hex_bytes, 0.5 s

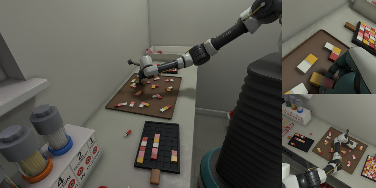R -40 506 979, -25 97 6, 12 -3 99, 8, tips 15 29 124, 16 61 125, 6 44 71, -10 40 63, -21 39 57. Base. Camera 526, -4 53 85, 100 7 0

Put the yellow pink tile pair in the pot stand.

83078269F835817750FFF8008008007FB7F17FF8028037CA8018057CC7FB8037E5800800800
